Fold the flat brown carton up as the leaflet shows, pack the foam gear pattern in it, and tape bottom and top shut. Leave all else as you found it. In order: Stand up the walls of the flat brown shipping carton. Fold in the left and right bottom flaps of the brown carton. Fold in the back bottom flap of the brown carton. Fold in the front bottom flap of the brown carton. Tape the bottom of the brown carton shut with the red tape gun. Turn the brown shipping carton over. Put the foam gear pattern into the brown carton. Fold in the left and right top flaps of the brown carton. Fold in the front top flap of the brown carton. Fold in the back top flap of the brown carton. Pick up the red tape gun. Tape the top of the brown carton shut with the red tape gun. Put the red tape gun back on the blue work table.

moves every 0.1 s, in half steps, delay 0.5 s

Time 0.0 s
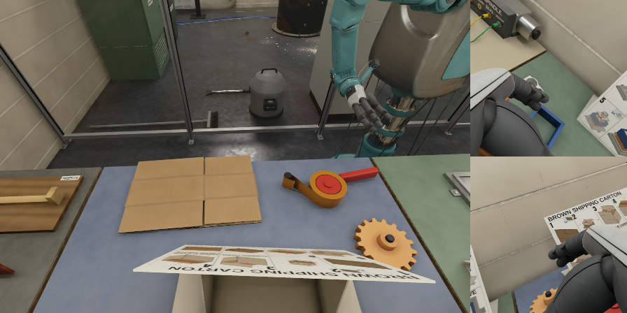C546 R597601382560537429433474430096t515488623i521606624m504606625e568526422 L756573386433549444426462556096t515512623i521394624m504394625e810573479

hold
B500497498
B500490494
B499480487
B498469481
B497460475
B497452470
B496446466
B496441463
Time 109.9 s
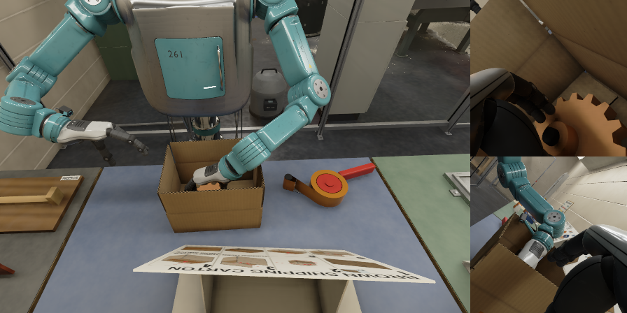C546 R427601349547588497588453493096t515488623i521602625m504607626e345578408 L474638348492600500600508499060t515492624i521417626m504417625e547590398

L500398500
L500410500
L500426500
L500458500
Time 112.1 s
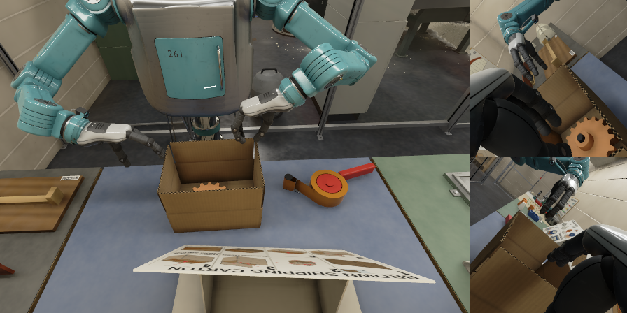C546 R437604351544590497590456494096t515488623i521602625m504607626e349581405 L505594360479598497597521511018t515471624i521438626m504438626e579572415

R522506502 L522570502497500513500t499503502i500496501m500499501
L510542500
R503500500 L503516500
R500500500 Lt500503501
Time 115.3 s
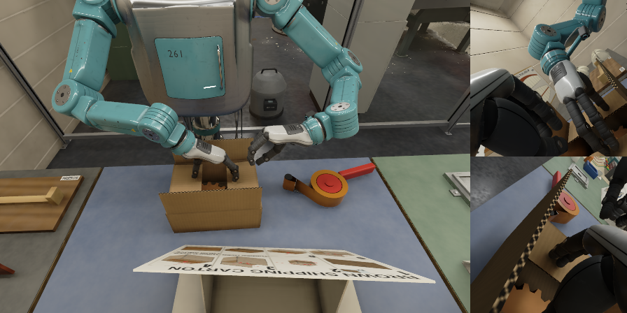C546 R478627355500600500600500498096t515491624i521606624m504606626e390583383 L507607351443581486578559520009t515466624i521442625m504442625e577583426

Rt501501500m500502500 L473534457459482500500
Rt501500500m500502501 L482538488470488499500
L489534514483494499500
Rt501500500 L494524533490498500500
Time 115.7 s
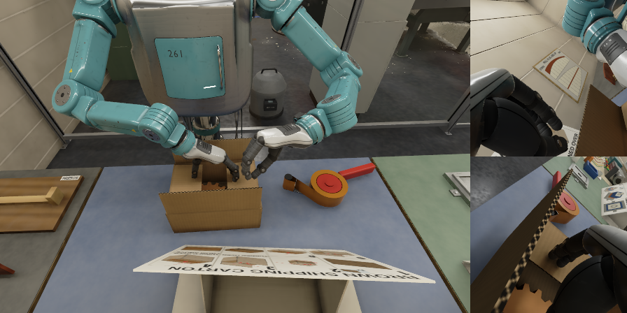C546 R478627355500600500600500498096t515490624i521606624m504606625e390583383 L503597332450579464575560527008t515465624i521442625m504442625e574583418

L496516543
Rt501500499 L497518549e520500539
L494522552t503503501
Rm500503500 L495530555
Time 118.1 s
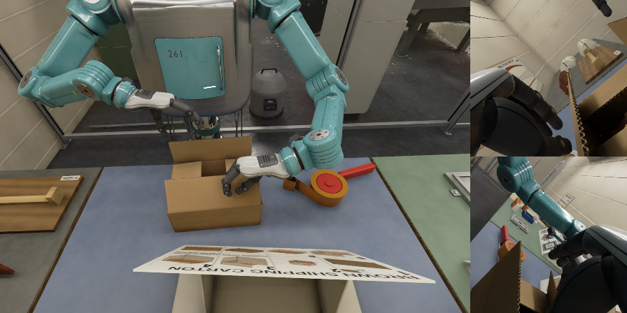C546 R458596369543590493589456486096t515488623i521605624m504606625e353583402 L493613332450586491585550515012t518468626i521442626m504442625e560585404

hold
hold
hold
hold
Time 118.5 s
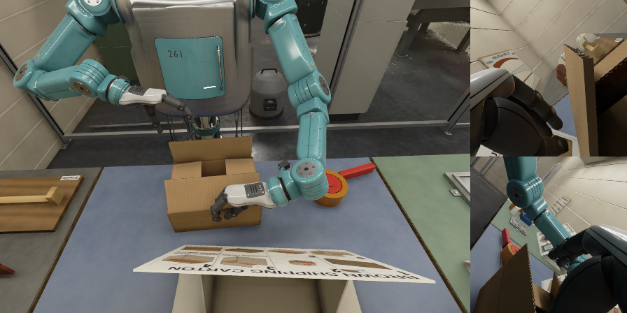C546 R452596376546589492587454485096t515488623i521605624m504606625e346582410 L486627322450586492585550514009t515465625i521442626m504442625e546586394

hold
hold
hold
hold
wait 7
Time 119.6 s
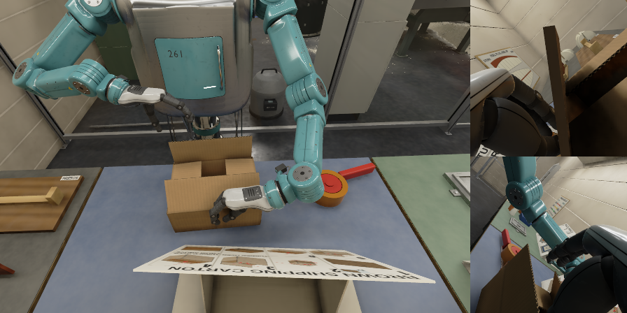C546 R452596377546588492587453484096t515488623i521605624m504606625e345581412 L486629322451587492585550515008t515465624i521442626m504442625e544587394

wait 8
Ri500501500
Rt515508503i501507497m500503500
Rt547538497i502516492m500512498
Rt560568480i504530480m500533489
Rt540589460i504531477m500534485
Rt499583454i504526478m500531481
Ri502512488m500515488
Rt478525486i501506493m500509491
Rt488508497i501503496m500504496
R500506503t494503499
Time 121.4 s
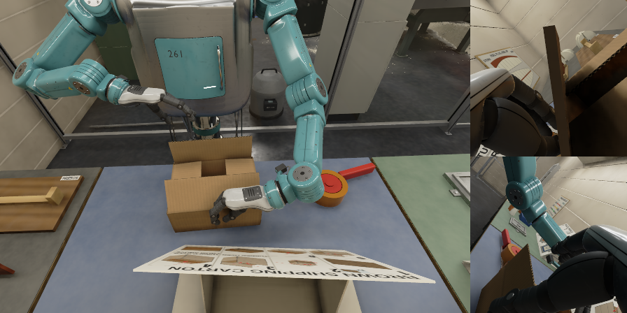C546 R452596377546588492587453484086t560519621i523619618m504621623e345581412 L486629322451587492585550515008t515465624i521442626m504442625e544587394

R507530513496502505500 L497500500
R514560527494504511500i500503496 L495500503
R521586535494506513500 L493500505
R523596532493506515500 L495500503e507498501
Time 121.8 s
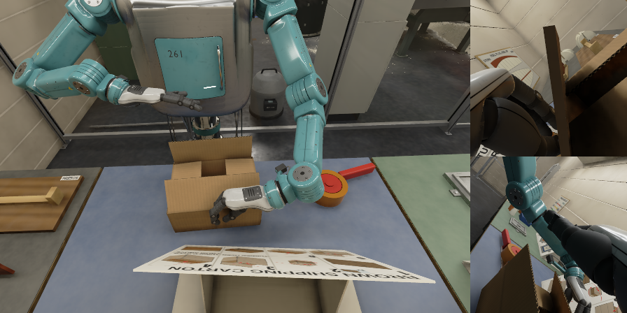C546 R452596377546588492587453484030t561601576i526640601m504651604e345581412 L486629322451587492585550515008t515465624i521442626m504442625e544587394

R519586508493508515500 L495500503
R514566483496508515500 L496500502
R507538462497506510500
R503516448498504509500
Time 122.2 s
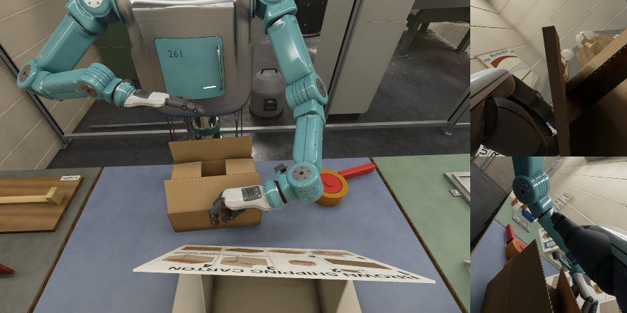C546 R453603379543590489588456484029t555604575i527641600m504654602e346584414 L485629323451587492585550515008t515465624i521442626m504442625e544587395

R501512444498508512500
R503520446499516514500
R499536456499526517500m496498502 L500496500
R500550472501534518500m495496505 L504488501
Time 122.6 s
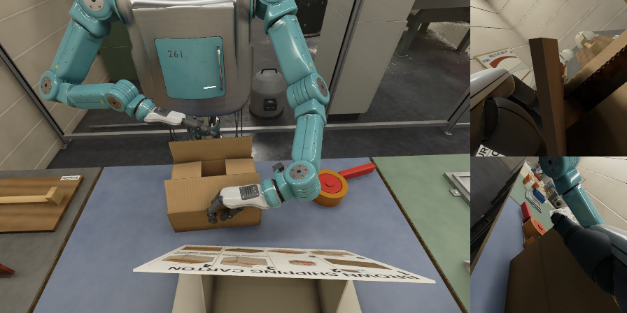C546 R457621381532593484592465481029t555604575i526641600m504654602e353594419 L484629323451587491585550515008t515465624i521442626m504442625e545587395

R500552487502532517500m494494507 L513466503
R498548496503524512500m494492511 L524442509
R496534499502514507500m493491512 L524428527
R496522499i501501498m495491510 L520430549
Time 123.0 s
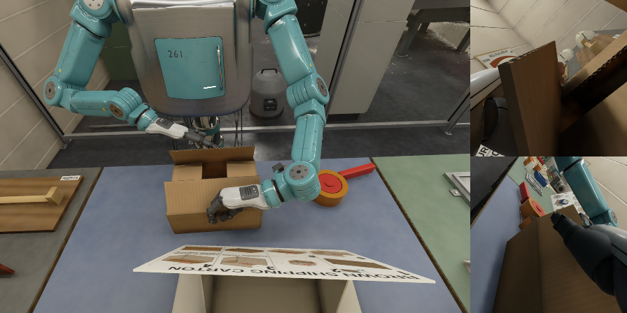C546 R457625370524595480593471476030t555604575i526641600m510657598e358595414 L484629323451587491585550515008t514465624i521442626m504442625e545587395

R496514499502504507500i501501498m496492509 L512458561
Rm497493507 L505492561
Rm498493507 L501528550
Ri501501497m499494506 L498550537e511516532
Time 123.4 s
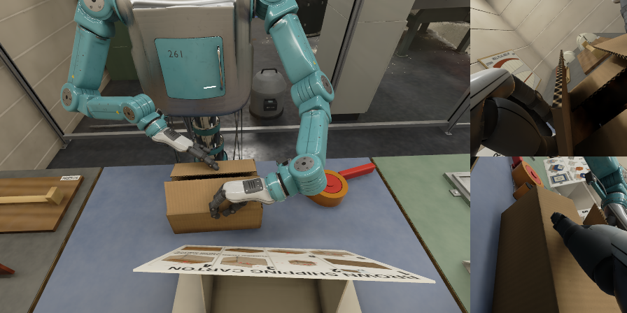C546 R457633367513596476589478459032t555604575i526643598m506658596e365602418 L487622324451587491585550515008t515465624i521442626m504442625e549586396

Rm500494506 L497554523
Ri501501497 L498548512t503502501
Ri500501497m501494506 L499532504
Ri500502496 Lt504504501
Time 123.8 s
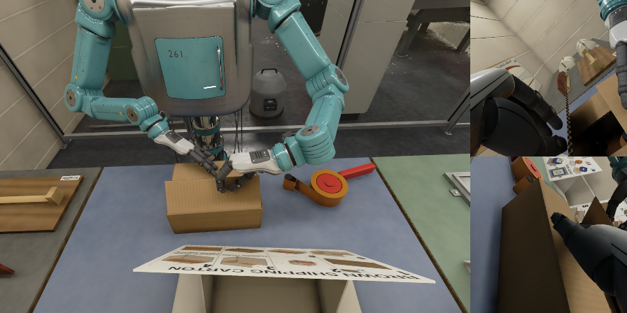C546 R458635367511596475588479457030t555604575i527643598m502654601e366603419 L490613336451587491586550515008t514464624i521442626m504442625e561586406

Ri500502495 L497508500
R496506502503502503500i500503494m501494506 Lt504506502
Ri501503494m502494507 Lt503507502
R493504499503504503500i500499501 Lt503510502i500497500m500497500
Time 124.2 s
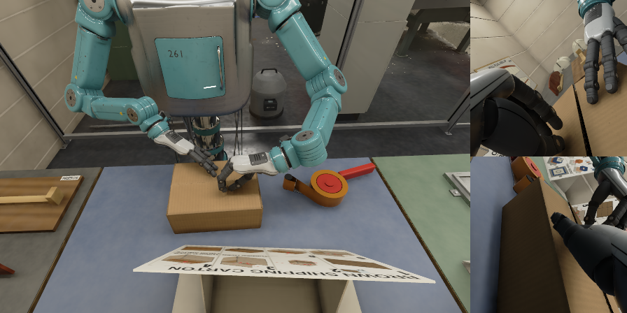C546 R457635367511596475588479457030t555604575i527643597m502653602e366603419 L490622341451587491585550515005t513462624i521442626m504442625e562590411

R478500492503518503500 Lt503518502i500492500m500491500
R461498484503534503500m501494506 Lt503526501i500487500m500486500
R461506479503540503500i500498503m499495506 Lt504534500i500483500m500483500
R469516478502538504500m498495505 L502506501t503541498i500482500m500483500
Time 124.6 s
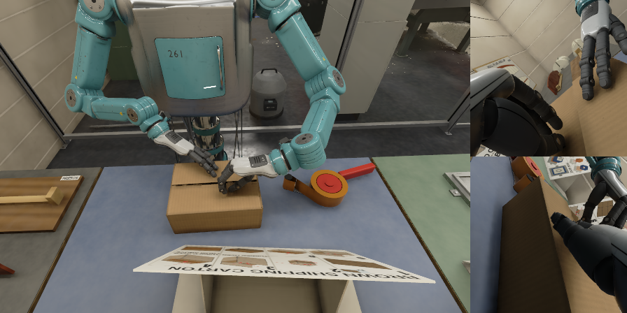C546 R457636367511596475588479457031t555604575i527645594m503653602e366603419 L490623341451587491585550515005t515461623i521442626m504442625e562590411

R481522482502526504500i500500501 L510494500t503544497i500485500m500486500
R489524491i499500500m498496504 L520480503501496498500t501542496m500491500
Rm498496504 L542474508505486497500t497533495
R494516495i498498503m497496505 L563474514509476495500t500520496
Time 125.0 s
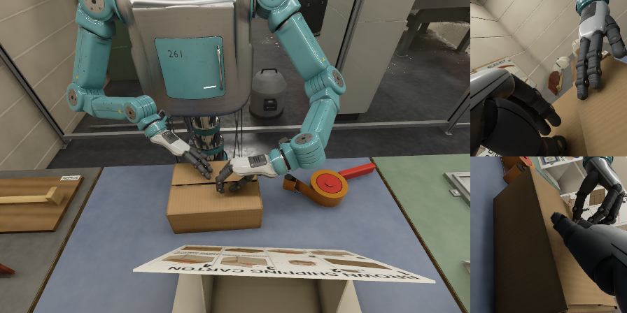C546 R453635365508596475582479446030t555604575i527644595m506652603e366604423 L489623341450586491585550514017t516466623i521434626m504434625e562590411

R495514496506504505500i498496506 L582486522512462494500t500498501
Ri499495507m498494506 L594504530513452493500t498484505
Ri499495506 L600512532515446491500t498479505e576436584
L601514530516446490500t498483503e569420574
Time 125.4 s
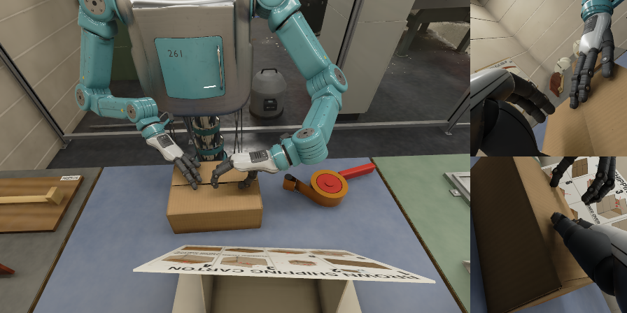C546 R449637362504596473571478433031t555604575i528646593m506653602e369606428 L491619342451587491585550515067t519498623i522415626m504416626e564589411

Ri500496505 L600516532516446490500e558410565
Ri500494507 L599516530516448490500
R494512501 L594514530516450493500
Rm498493507 L588512527515452491500
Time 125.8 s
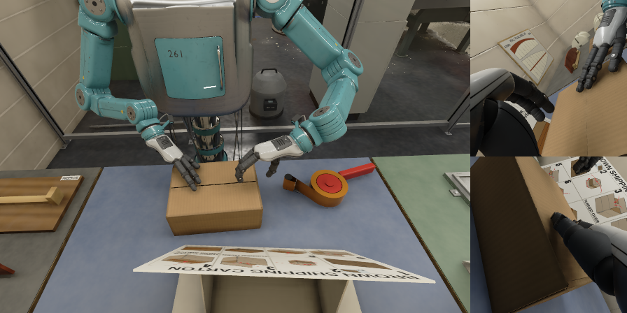C546 R449637361505596472571477433032t555604575i527647593m504655601e368607428 L508617347458590486580543542080t518510622i522414626m504414626e578582425

L578512524513458493500
Ri499494506m498493507 L571510521512462494500
Ri499494507m498493508 L566510520512464494500
Ri499493507 L571512521512460492500
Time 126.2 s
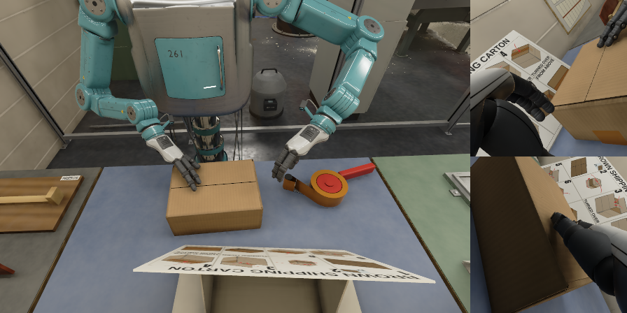C546 R449637361504596472571477433032t555604575i527646594m504654601e369607428 L530620354472594483559531575064t515493625i522414626m504414626e591563439

L585514525513452490500
Ri500493507 L597512526515446491500
Rm499493507 L603514529516444490500
Ri500493507 L596514528516448490500
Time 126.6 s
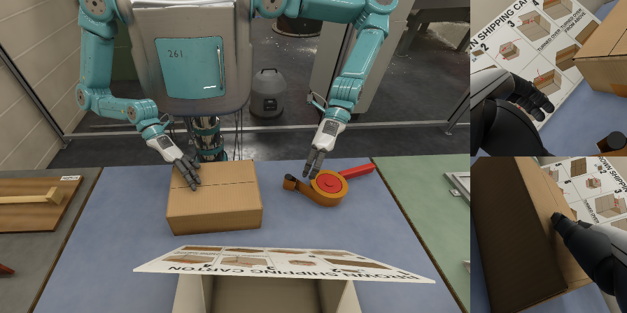C546 R449637361504596472571477433031t555604575i527645595m504653601e369607428 L548623360482597485533520592064t515493625i522414626m504414626e595546444

L581514524515456491500
Ri500493508 L557510515509470495500
Ri500493508 L525504507505486497500
Rm499494506
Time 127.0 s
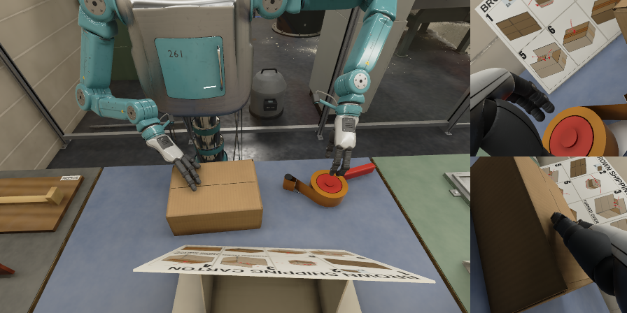C546 R449637361505596472571477433030t555604575i526644596m504653602e369607428 L563625365491599490507511599064t515493625i522414626m504414626e595535445

L498500499
hold
hold
Rm499495506
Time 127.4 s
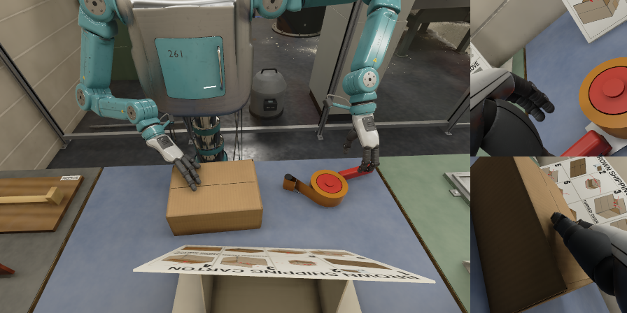C546 R449637361505596472570477433030t555604575i527644596m504653602e369607428 L584628371499600499470501595064t515493625i522414626m504414626e595531445

L500500497
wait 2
Rm499495505
hold
L500506500
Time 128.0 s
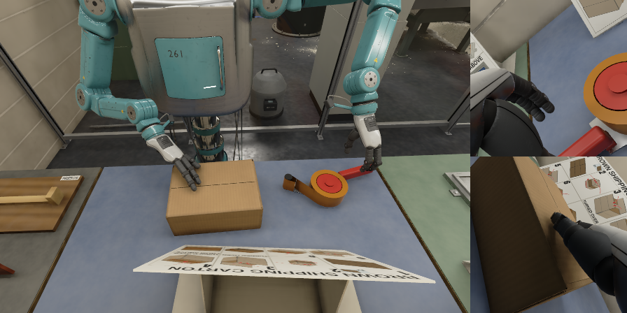C546 R449637361505596472570477433030t555604575i527644597m504653602e369607428 L585628371500600500469500595064t515493625i522414626m504414626e595531445

L502530504500498500500
L504554511500494500500
L506568512500494500500
L504570511500496500500
L501564506
L500552500
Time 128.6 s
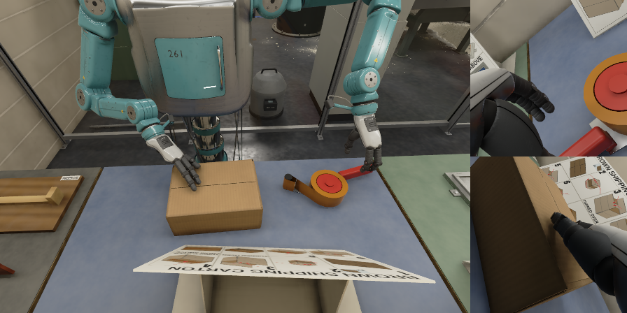C546 R449637361505596472570477433030t555604575i527644597m504653602e369607428 L585629371500600500469500595064t515493625i522414626m504414626e595531445

Ri500492507 L500536497
L500522500
L500510500
Ri500491509
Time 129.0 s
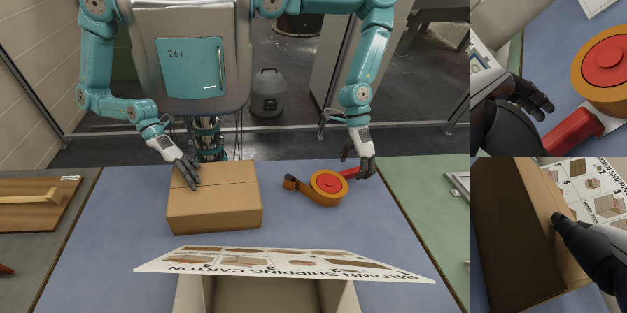C546 R449637361505596472570477433030t555604575i527644597m504653602e369607428 L586642374500600500465500594064t515493625i522414626m504414626e595543445

Lt500501500i500501500
Rm498496505 Lt500493500i499505500m500503500
Lt500484499i499511499m500506499
Lt501470495i499519497m500511498
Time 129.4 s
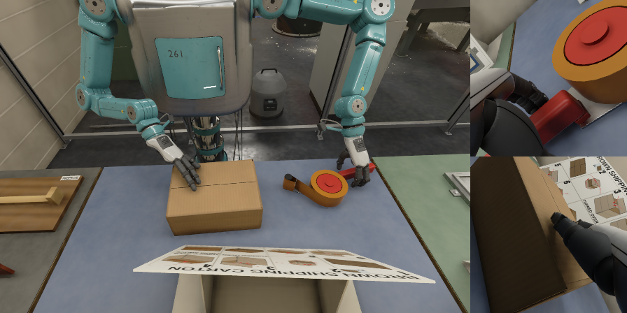C546 R449637361505596472570477433030t555604575i527643596m504653602e369607428 L586650374500600500465500594064t515493625i522414626m504414626e594551445

Ri500491509m498497503 Lt503461489i500526494m500516496
Rm498496504 L500502497t503465488i500525494m500518497
Rm498497503 Lt502477490i500520494m501517497
Rm499496504 Lt502484494i499518494m501512499
Ri500491510 Lt501488496i499513496m500510499
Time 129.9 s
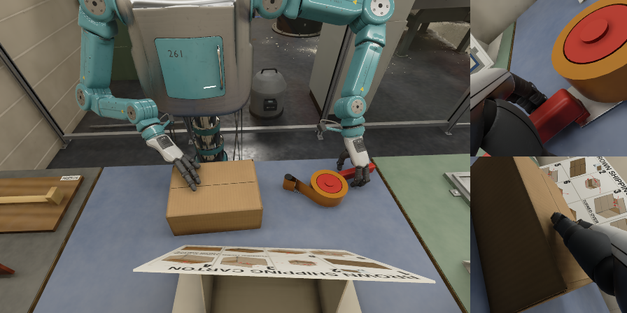C546 R449637361505596472570477433030t555604575i527643596m504653602e369607428 L586650374500600500465500594056t515489625i521419625m504417625e594551445

Lt502487495i499515495m500507499
Ri500491509 Lt502485493i499517494m500507499
Rm499496504 Lt503483492i499519493m500506499
Ri500492508 L500498500t503482491i500520492m500506499
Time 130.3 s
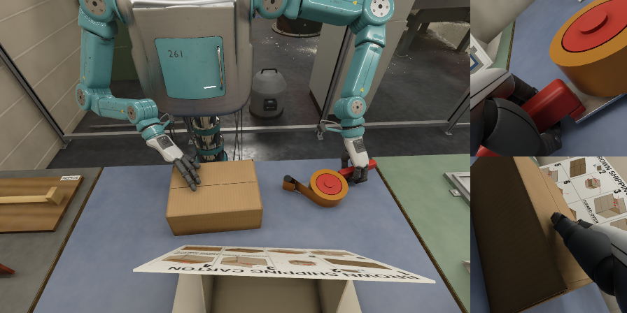C546 R449637361505596472570477433030t555604575i527643597m504653602e369607428 L586651374500600500465500594000t517452616i521443621m504437621e594551445

Lt503481490i500521491m500506499
Lt503480489i499522490
Lt503479489m500505498
Li499522490
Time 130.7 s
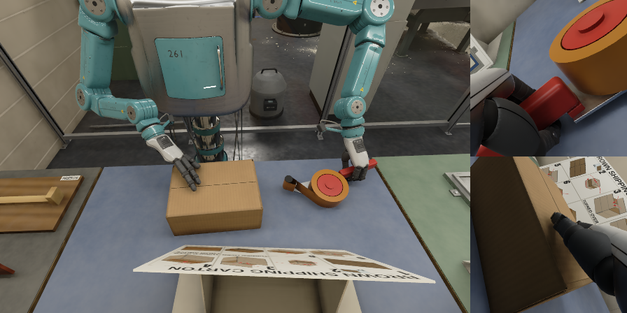C546 R449637361505596472570477433030t555604575i527643597m504653602e369607428 L586651374500600500465500594000t516452618i520444622m505447621e594551445

Lt510511501i500514493m501511491
Lt512521502m501511491
Lt513522502i499514493
Rm500496504 Lt512522500i500509495m500504496
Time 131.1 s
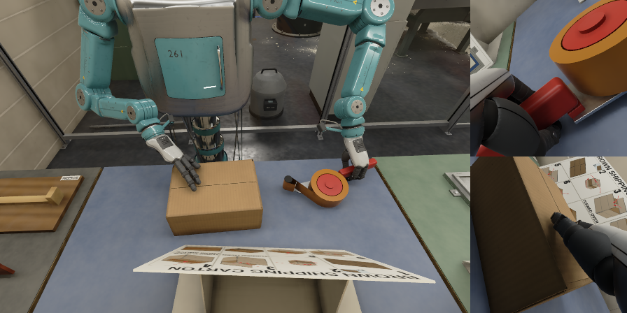C546 R449637361505596472570477433030t555604575i527644597m504653602e369607428 L586651374500600500465500594000t516452618i520444624m504451621e594551445

Lt510515500i500506497
Lt509507498i499506496m500504496
Rm499496505 Lt504498499i498507495m500504495
Rm499495506 Lt504494498i498506494m500504495
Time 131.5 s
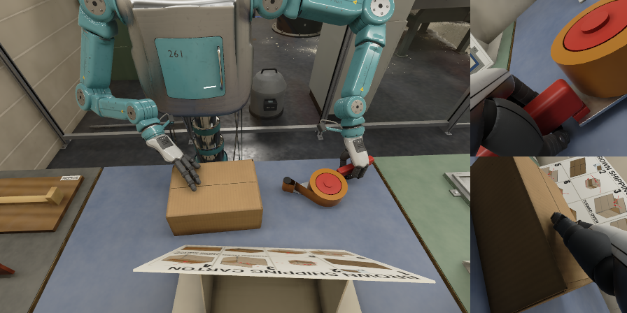C546 R449637361505596472570477433030t555604575i527644597m504653602e369607428 L586651374500600500465500594000t522462620i520451621m505459615e594551445

Ri500491509m499496505 Lt504495499i498506495m500503496
Li498505495
Lt504497499i497506494m500503496
Lt504497499i497506494m499504495
